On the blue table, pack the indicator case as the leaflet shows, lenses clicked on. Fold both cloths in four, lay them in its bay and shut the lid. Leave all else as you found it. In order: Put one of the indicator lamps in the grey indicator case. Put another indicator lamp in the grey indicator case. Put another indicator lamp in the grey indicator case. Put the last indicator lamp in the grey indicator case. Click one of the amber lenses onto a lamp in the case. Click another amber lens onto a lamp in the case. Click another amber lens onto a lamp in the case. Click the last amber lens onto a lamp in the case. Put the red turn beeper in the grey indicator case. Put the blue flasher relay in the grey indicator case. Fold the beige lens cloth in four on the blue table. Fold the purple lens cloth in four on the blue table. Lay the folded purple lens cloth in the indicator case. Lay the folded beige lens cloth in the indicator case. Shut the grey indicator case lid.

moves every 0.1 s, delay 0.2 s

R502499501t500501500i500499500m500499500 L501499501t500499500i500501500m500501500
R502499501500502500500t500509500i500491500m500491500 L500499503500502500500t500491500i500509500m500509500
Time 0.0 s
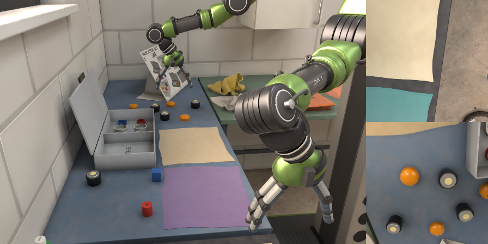C524 R493599574500600500400500493126t500425646i512574647m488574647e557513572 L553599361500600500600500507126t500575645i512426647m488426647e596526420

R502499502500506500500t500512500i500488500m500488500 L497498507500505500500t500488500i500512500m500512500
R502499503500511500500t500511500i500489500m500489500 L494498513500510500500t500489500i500511500m500511500
R503499504500515500500t500510499i500490499m500490499 L490498518500515500500t500489500i500511500m500511500
R503499504500518500500t500511500i500489500m500489500 L488499522500518500500t500489500i500511500m500511500
R503500505499520500500t500511500i500489500m500489500 L487499524500520500500t500489500i500511500m500511500
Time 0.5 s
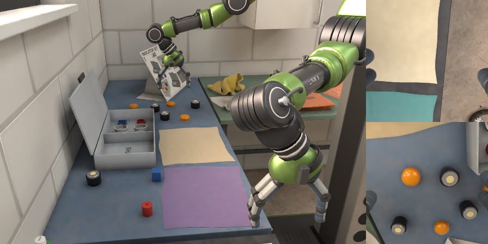C524 R493599575500600500400500501106t500437646i512561647m488561647e557512573 L552599363500600500600500500107t500563646i512439647m488439647e596527421

R503500505499521500500t500512500i500488500m500488500 L486499524500520500500t500489500i500511500m500511500
R503499505500520501500t500507500i500496500m500496500 L486499523500520500500t500489500i500511500m500511500
R504499504500520501500t500509500i500493500m500493500 L486498522500519501500t500496500i500503500m500503500
R504499504500520500500t500503500i500497500m500497500 L487499523500519501500t500484498i500512499m500512499
R504498504499520500500t500509500i500493500m500493500 L487499523500520500500t500497500i500503500m500503500
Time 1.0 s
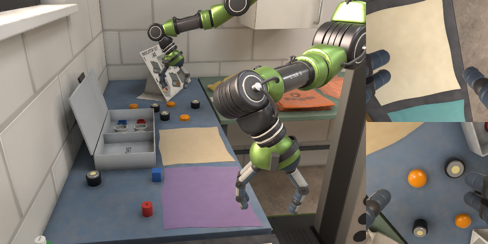C524 R494599576500600500405500531077t500453646i512547647m488547647e558514576 L545599373501600500595499470074t500546646i512455647m488455647e597531429

R504498504499520500500t500521496i500483498m500483498 L487499523500520500500t500485498i500513499m500513499
R504499504500520500500t500506499i500495499m500495499 L486498523500520500500t500505500i500497500m500497500
R503499504500521500500t500494500i500503500m500503500 L487499523500520500500
R503499504500521500500 L487499523500519501500i500494500m500494500
R503499504500520500500 L487499522500519501500
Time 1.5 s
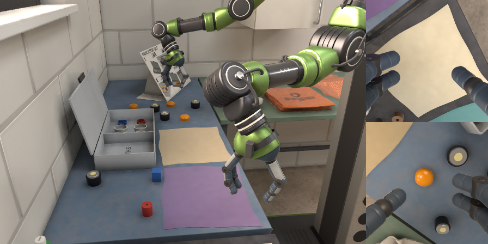C524 R495599578500600500419500559050t500468644i512535646m488535646e563518578 L539599383501600500582500443058t500537645i512462646m488462646e598534437

R504500504500520500500 L487499522500519500500
R503499504500520501500 L486499522500520500500
R503499504500520501500 L486499522500520500500
R502499504500520501500 L486499523500520501500
R503500504499520500500 L487499523500519501500
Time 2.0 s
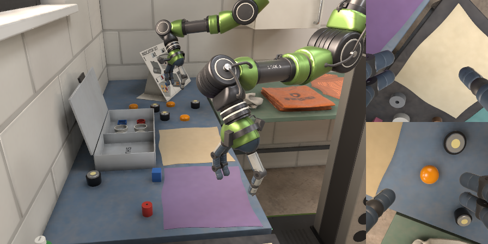C524 R496599580500600500442500581068t500457645i512542647m488542647e568523580 L532598393501600500561500421068t500543645i512458646m488458646e600536443

R503499504499520500500 L487499522500519501500
R503500504500520500500 L487499522500520500500
R502500504500521500500 L487499522500520500500
R501500504500521500500 L487499522500520500500
R500500503500520501500 L486499522500519501500
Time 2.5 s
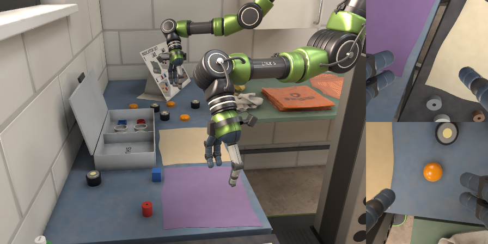C524 R496599581500600500469500595068t500457645i512542647m488542647e574527582 L526598403501600500534500406068t500543645i512458646m488458646e601537448

R498501503500520501500 L486499522500519501500
R497502503500520500500 L486499522500519500500
R495501504500520500500 L487499522500520500500
R495502504500520500500 L487499522500520500500
R495502504500520501500 L487499522500520501500
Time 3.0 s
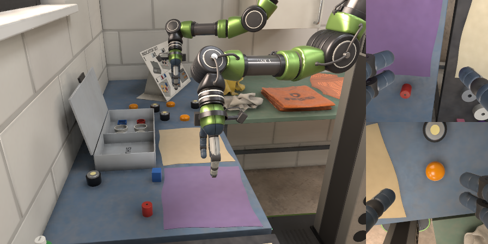C524 R495600583500600500501500600068t500457645i512542647m488542647e578530582 L519598413501600500505500400068t500543645i512458646m488458646e602538451

R496502504500520501500 L487499522500520501500
R496502504500520501500 L487499522500520501500
R495502504500521500500 L487499522501519500500
R495502504500521500500 L486499522501519500500
R495502504500520500500 L486499522500519500500
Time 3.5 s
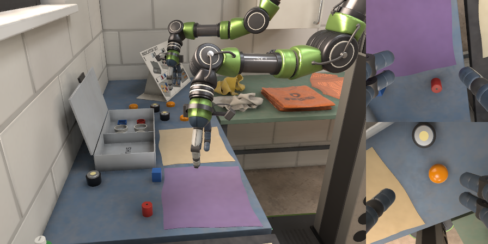C524 R492601585500600500534500594068t500457645i512542647m488542647e582532582 L513598424500600500471500404068t500543645i512458646m488458646e603539455

R495502503500520501500 L486499522500520501500
R495502503500520501500 L487499522500520501500
R495502503501520501500 L487499522500520501500
R495502504501520500500 L487499522500520500500
R495502504500520500500 L486499522501519500500
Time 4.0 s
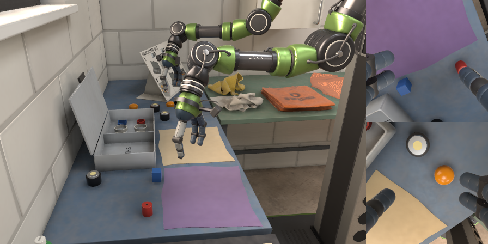C524 R490602587500600499559501581068t500457645i512542647m488542647e583533581 L507598433500600499447500415068t500543645i512458646m488458646e602539457

R495502504500520500500 L486499521501519500500
R496502503500519501500 L487499520501518501500
R496501502500517501500 L489499518500517501500
R497500502500513501500 L492498514500513500500
R498500501501510500500 L495498511500509500500
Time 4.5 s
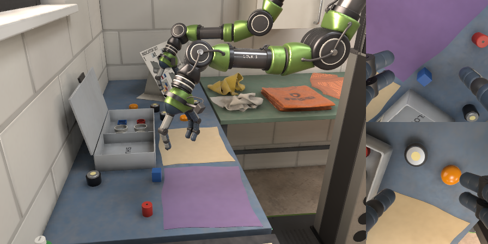C524 R487604588500600499582500557068t500457645i512542647m488542647e585534580 L500598443500600500423500437068t500543645i512458646m488458646e600538459

R500500501501506500500 L497499506500506500500
L499500503
R501499500
L501499500
hold
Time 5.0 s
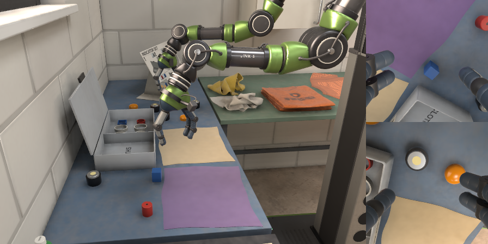C524 R486604589500600500587500549068t500457645i512542647m488542647e585534580 L498598446500600499417500444068t500543645i512458646m488458646e599537459

hold
hold
hold
R502498499 L503499499
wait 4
R502499500
R503499500 B501500500
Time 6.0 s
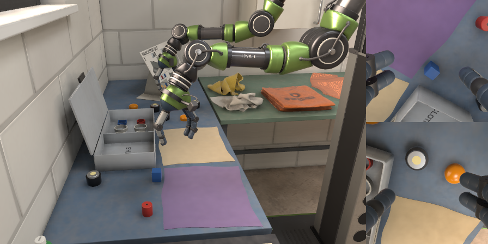C524 R486604589500600500587500549068t500457645i512542647m488542647e586534580 L498598446500600499417500444068t500543645i512458646m488458646e599538459

R505499501 B503500500
R506499501 B504501500
R507500501 B505501500
R508499501 B507501500
R510499502 B508501500
R511499503 B509502500
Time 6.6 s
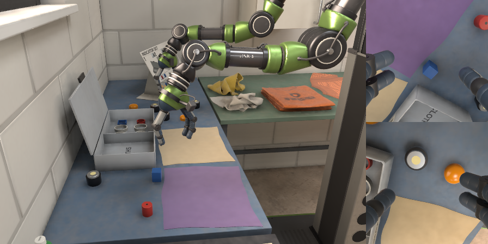C524 R486604589500600500587500549068t500457645i512542647m488542647e586535579 L497598445500600499417500444068t500543645i512458646m488458646e598537459

R513499503 L501499500 B510502500
R515499503 B511502500
R515499503 B512502500
R517500503 B513502500
R517499504 B514502500
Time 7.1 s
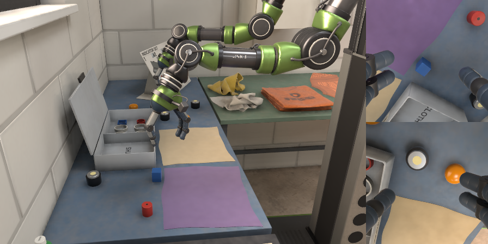C524 R486603589500600500587500549068t500457645i512542647m488542647e585537578 L491597444500600499417500444068t500543645i512458646m488458646e593537457

R518500504 B514503501
R519499504 B515503501
R520499504 B516503500
R521499504 B516503500
R521500505 B516503500
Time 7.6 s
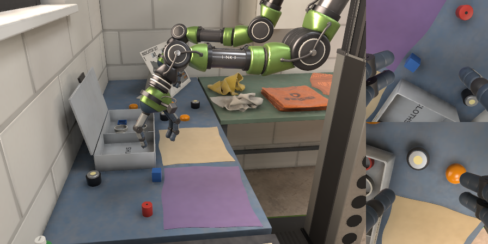C524 R486604588500600500587500549068t500457645i512542647m488542647e585540575 L484597442500600499417500444068t500543645i512458646m488458646e585537455

R521499505 B516502500
R521499505 B517502500
R521499505 B517503500
R521500504 B516503500
R521500504 B516503500
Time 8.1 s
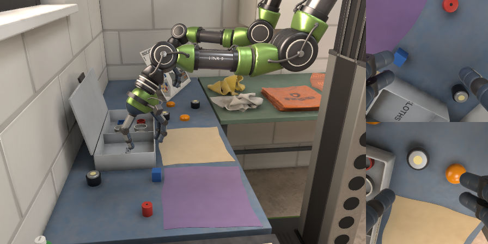C524 R486604589500600500587500549068t500457645i512542647m488542647e584543571 L474597440500600499417500444068t500543645i512458646m488458646e574537453

R521499504 B516503500
R520499504 B515503500
R519499504 B514502501
R518499505 B514502501
R518499505 B514502500
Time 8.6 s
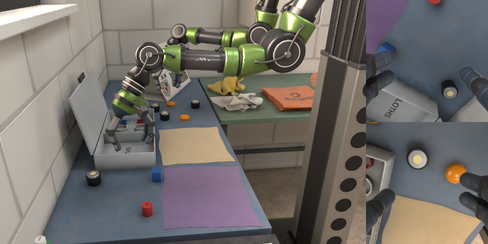C524 R486604588500600500587500549068t500457645i512542647m488542647e583544568 L467598438500600499417500444068t500543645i512458646m488458646e568537451

R516500504 B513502500
R515500503 B511502500
R514499503 B510502500
R514499502 B510502500
R512499502 B509502500
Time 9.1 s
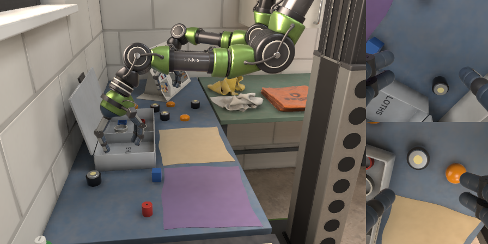C524 R486604588500600500587500549068t500457645i512542647m488542647e582545564 L459598436500600499417500444068t500543645i512458646m488458646e560537449

R510500502 B507501500
R509500502 B506501500
R507499502 B505501500
R506499501
B501500500
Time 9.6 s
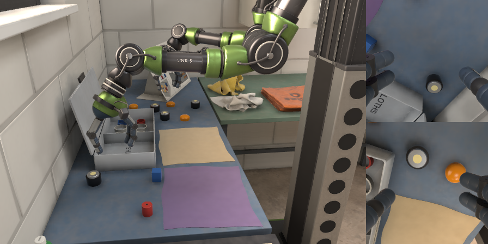C524 R486604588500600500587500549068t500457645i512542647m488542647e581545561 L455598434500600499417500444068t500543645i512458646m488458646e556537448

hold
R502499500
hold
hold
hold
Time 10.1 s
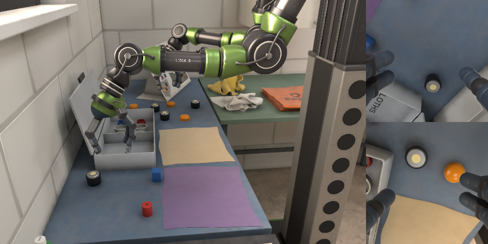C524 R487604588500600500587500549068t500457645i512542647m488542647e581545561 L455597434500600499417500444068t500543645i512458646m488458646e556537448

hold
hold
Re499505500 Le499505500
hold
R501499500e499511500 Le499510500
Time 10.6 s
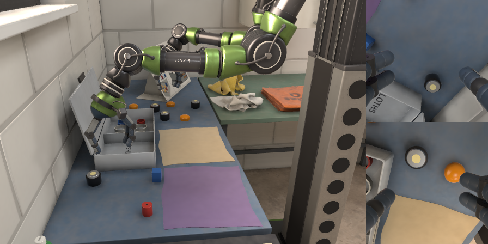C524 R487604588500600500587500549068t500457645i512542647m488542647e581546561 L455597434500600499417500444068t500543645i512458646m488458646e556538448

R501498500e499512501 L501498500e499511500
Re499515501 Le499514500
Re498515501 Le498514500
Re498516501 Le498516500
Re497518501 Le497517500
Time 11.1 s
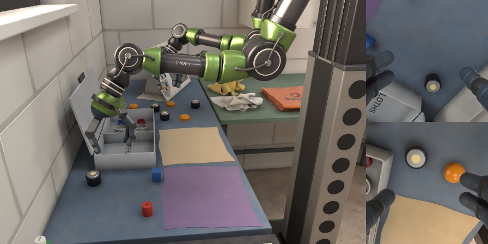C524 R487604588500600500587500549068t500457645i512542647m488542647e581550561 L455597434500600499417500444068t500543645i512458646m488458646e556542448

Re497520501 Le497519500
Re496521502 Le496520500
Re496523502 Le496521500
Re495524502 Le495522500
Re494525503 Le494523500
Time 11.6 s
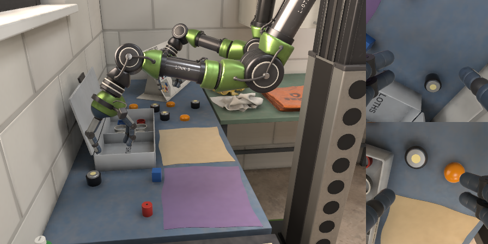C524 R487604588500600500587500549068t500457645i512542647m488542647e581558561 L455597434500600499417500444068t500543645i512458646m488458646e555550448

Re493525503 Le494523500
Re493525503 Le493522500
R501499500e492524503 Le493522500
Re492524504 Le492521500
Re491524504 Le492521500
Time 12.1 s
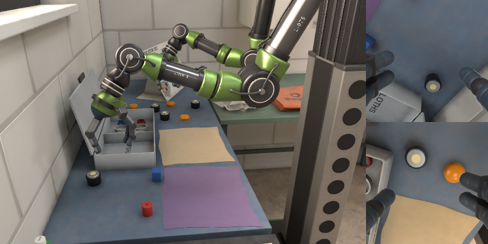C524 R487603588500600500587500549068t500457645i512542647m488542647e578571563 L455597434500600499417500444068t500543645i512458646m488458646e553562448

Re490524504 Le491521500
Re490524505 Le491521500
Re489524505 Le490520499
Re489524505 Le490520499
Re488524505 Le490520499
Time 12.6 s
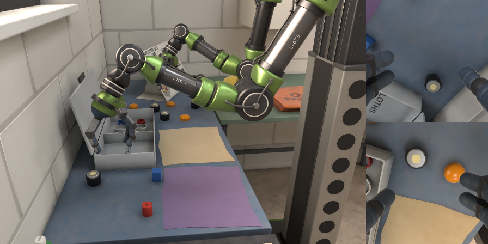C524 R487603588500600500587500549068t500457645i512542647m488542647e575580564 L455597434500600499417500444068t500543645i512458646m488458646e551570448

Re487523506 Le489520499
Re487523506 Le489519499
Re486522506 Le489519499
Re486522506 Le489518499
Re485522506 Le488518499
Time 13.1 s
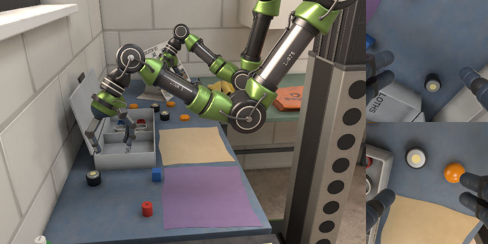C524 R487603588500600500587500549068t500457645i512542647m488542647e570592566 L455597434500600499417500444068t500543645i512458646m488458646e546581448

Re485522507 Le488518499
Re484522507 Le488518499
Re485519507 Le488516499
Re487516506 Le490513499
R501500499e489513505 Le491510500
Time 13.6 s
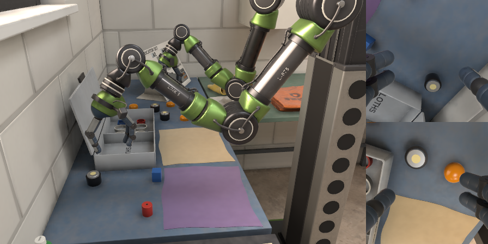C524 R487603588500600500587500549068t500457645i512542647m488542647e565600569 L455597434500600499417500444068t500543645i512458646m488458646e542588447

Re490511504 L501500499e493509500
Re491509504 Le494507500
hold
R501500500e494506502 Le496504500
Re495505502 L501500500
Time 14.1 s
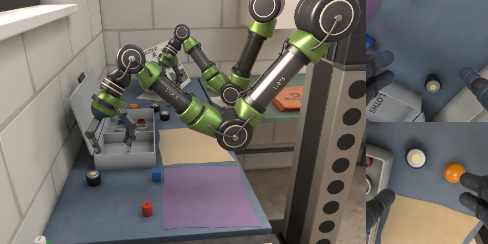C524 R487603588500600500587500549068t500457645i512542647m488542647e560606571 L455597434500600499417500444068t500543645i512458646m488458646e539593447

hold
hold
hold
R500504499t500501500i500498500m500498500 L496505505t500498500i500502500m500502500
R498509499500499500500t500504500i500497500m500497500 L490510510t500496500i500503500m500503500
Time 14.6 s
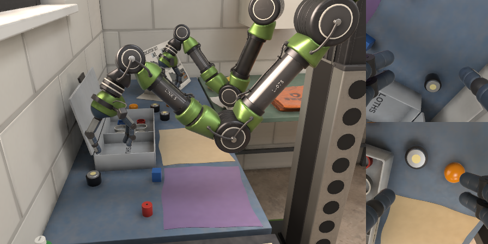C524 R487603588500600500587500549068t500457645i512542647m488542647e558608572 L455597434500600499417500444068t500543645i512458646m488458646e537594447

R496516499500498500500t500501500i500499500m500499500 L482517518t500499500i500501500m500501500
R493521499500497500500 L475523524i500501500m500501500
R493524498500496500500 L472526528t500501500
R493525498 L471527529
R494524498500497500500 L471527528
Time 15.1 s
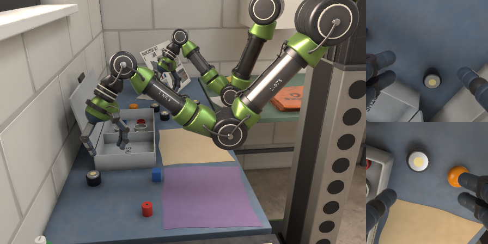C524 R485609588500600500586500552065t500459645i512540647m488540647e560608571 L447604441501600499417500444065t500541645i512460646m488460646e536593450

R495524498500497500500 L471528528
R495524499500497501500 L473528527501500501500
R497525499 L475529525
R498522499 L481529518
R500519499 L488528512
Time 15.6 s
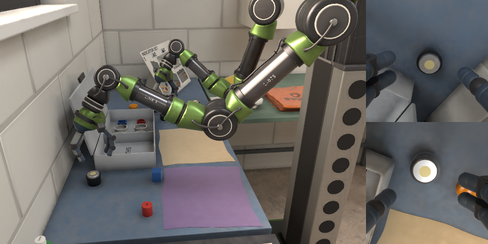C524 R482621587500600500583500556065t500458645i512541647m488541647e564610569 L434617454501600500417501444065t500542645i512460646m488460646e531588455

R501514499500500500500 L495524506
R501510499 L499518502
L501511500
hold
R501500500
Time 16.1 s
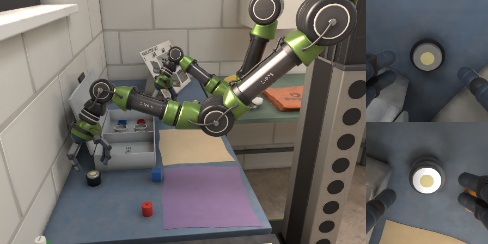C524 R481628587500600500583500556065t500458645i512541647m488541647e567610567 L430628458501600500417501444065t500542645i512460646m488460646e529586458

hold
hold
R501500499500496500500 L501501499
R501501499500492500500 L500503499
R501503499500487500500 L500507499
R501504499500483500500 L500509499
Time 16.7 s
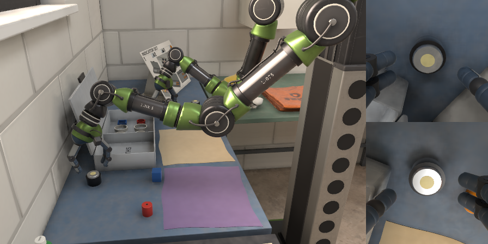C524 R481629587500600500581500558065t500458645i512541647m488541647e567610567 L430629458500600500417500444065t500542645i512460646m488460646e529587457

R501504500500481500500 L501511499500501501500
R500505500500480501500 L501511499
R501508499500482500500 L501511499
R501510499500485500500 L501511499
R501514499500490500500 L501510499
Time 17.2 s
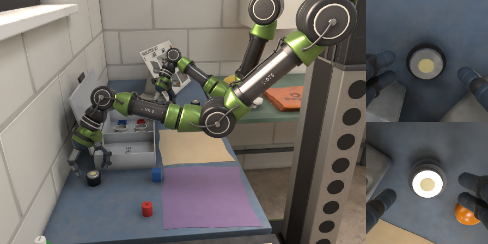C524 R481631587500600500563500577065t500458645i512541647m488541647e564610569 L429633458500600500417500444065t500542645i512460646m488460646e530587457

R501515500 L501509499
R501514499 L501506499
R501510499 L501504499
R501506499
hold
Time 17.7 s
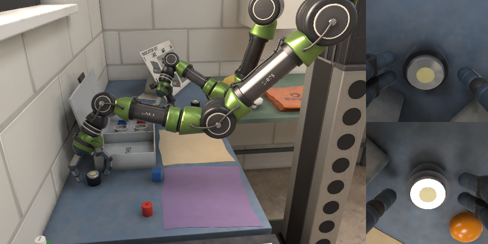C524 R481636587500600500554500584065t500458645i512541647m488541647e565610569 L429637458500600500417500445065t500542645i512460646m488460646e530588457

L501500500
hold
hold
Rt500504500i500496500m500496500 Lt500496500i500504500m500504500
Rt500505500i500495500m500495500 Lt500495500i500505500m500505500
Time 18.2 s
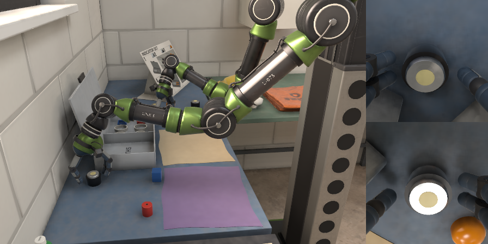C524 R481638587500600500554500584065t500458645i512541647m488541647e565610568 L429638458500600500417500445065t500542645i512460646m488460646e530588457

Rt500505500i500495500m500495500 Lt500495500i500505500m500505500
Rt500505500i500495500m500495500 Lt500495500i500505500m500505500
Rt500505500i500495500m500495500 Lt500495500i500505500m500505500
Rt500505500i500495500m500495500 Lt500495500i500505500m500505500
Rt500505500i500495500m500495500 Lt500495500i500505500m500505500
Rt500505500i500495500m500495500 Lt500495500i500505500m500505500
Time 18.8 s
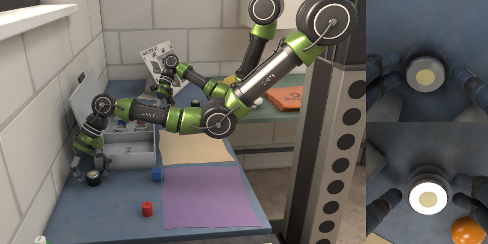C524 R481638587500600500554500584052t500465645i512534647m488534647e565610568 L429638458500600500417500445051t500535645i512466646m488466646e530588457

Rt500505500i500495500m500495500 Lt500496500i500505500m500505500
Rt500500501i500499500m500495500 Lt500501500i500499500m500501500
Rt500503499i500497499m500498499 Lt500495499i500504499m500504499
Rt500510497i500493498m500494498 Lt500488497i500508498m500508498
Rt500516495i500489497m500490497 Lt500483495i500512497m500511497
Rt500516495i500488497m500489497 Lt500485496
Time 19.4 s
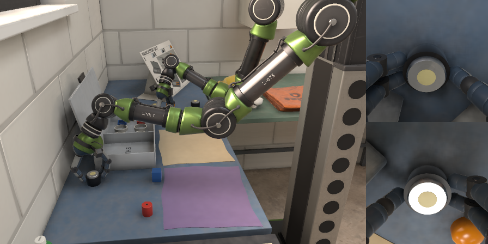C524 R481638587500600500554500584043t500469646i512530647m488528647e565610568 L429638458500600500417500445043t500531645i512470647m488471647e530588457

Rt500515496i500487497m500488497 Li500513497m500512497
hold
hold
R501490500500502500500 L501492499
R501479500500504500500 L501485499
R500464500500506500500 L501475499
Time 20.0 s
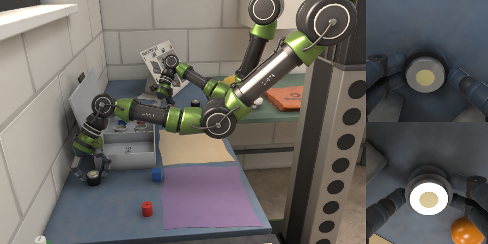C524 R481638587500600500554500584040t500472645i512529646m488528646e565610568 L429638458500600500417500445040t500528645i512471646m488472646e530588457

R500454499500508500500 L501469500500499500500
R499449497500509500500 L501464500
R496453493500509500500 L502463500
R487466484500507500500 L504465500
R478481473500505500500 L507469501500500499500
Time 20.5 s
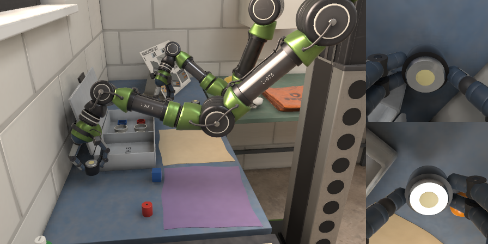C524 R480619586500600500564500577040t500472645i512529646m488528646e560608571 L429625458499600500417499444040t500528645i512471646m488472646e529586457

R470492465500504500500 L515477505500499499500
R467497461500504500500 L522484508500497499500
R466499459500504500500 L529491511500497500500
R466499459500504501500 L532495513500496500500
R466499459500504501500 L534497513
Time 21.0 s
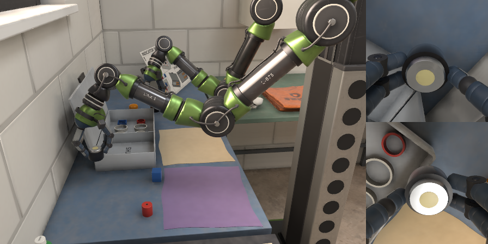C524 R467615572501600500569499572040t500472645i512529646m488528646e550605568 L436615460500600500419500442040t500528645i512471646m488472646e531589459

R466499460500504501500 L534497514500496499500
R466499460500504501500 L533497515500496499500
R465500459500504501500 L531498517500496499500
R465499459500504501500 L526498521500494500500
R466500460500504501500 L522498525500493500500
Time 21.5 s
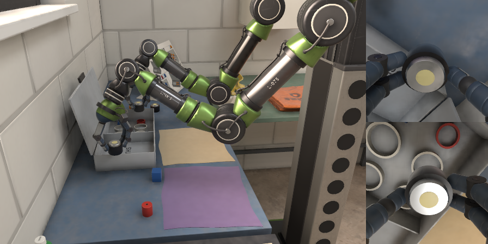C524 R453615556501600500573499568040t500472645i512529646m488528646e542602563 L449614466500600500422500438040t500528645i512471646m488472646e539594461

R467501461500504501500 L518499530500491500500
R469504464499504501500 L516499532500491499500
R478511473 L513499530500492499500
R487519484 L511499526500493500500
R495521493 L509499519500495500500
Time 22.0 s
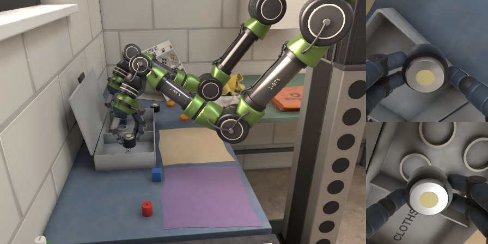C524 R437617538501600500577500563040t500472645i512529646m488528646e530595555 L458614480500600500431500428040t500528645i512471646m488472646e544596467

R499518498 L507499514501496500500
R501510500 L504499507
hold
hold
R501500499
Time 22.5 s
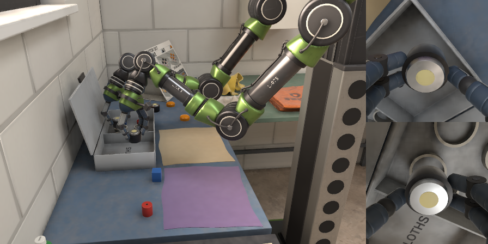C524 R436624537500600500578500563040t500472645i512529646m488528646e531596555 L460614486500600500435500424040t500528645i512471646m488472646e544596470

hold
hold
R502502500
R502506500
R502511499
R501515499501500500500
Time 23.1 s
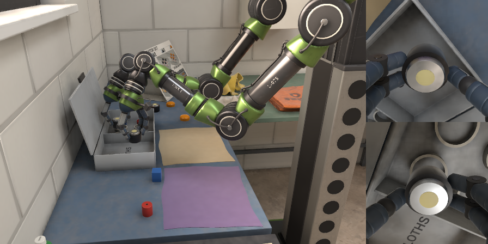C524 R436624536500600500578500563040t500472645i512529646m488528646e531596555 L460614486500600500435500424040t500528645i512471646m488472646e544596470

R501516499
R501514499
R502510499
R502507499
hold
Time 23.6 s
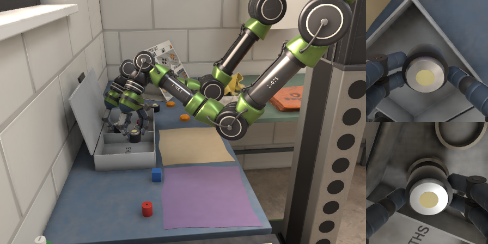C524 R436631536500600500578500563040t500472645i512529646m488528646e533597555 L460614486500600500435500424040t500528645i512471646m488472646e544596470

hold
hold
hold
R501501500
R500503500
R501504500
